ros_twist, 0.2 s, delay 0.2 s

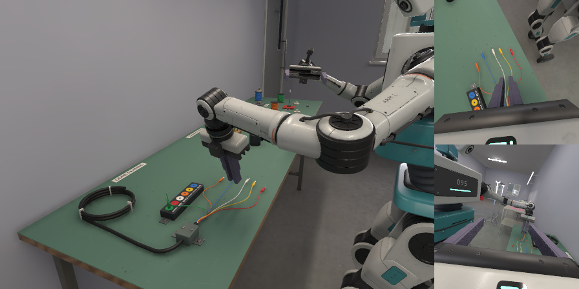R 412 -84 324, -34 94 -7, 94 34 7, 128. L 460 369 91, 0 -39 -92, -99 13 -6, 12. Base. Camera 97 982 467, 53 -77 -36, -83 -56 -2

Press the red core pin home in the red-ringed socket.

right_twist: {linear: {x: 0.000, y: 0.000, z: 0.000}, angular: {x: 0.00, y: 0.00, z: 0.00}}
right_gripper: {position: 0.128}
left_twist: {linear: {x: -0.069, y: -0.090, z: -0.073}, angular: {x: -0.66, y: 0.13, z: 0.24}}
left_gripper: {position: 0.012}
cmd_vel: {linear: {x: 0.000, y: 0.000}, angular: {z: 0.00}}
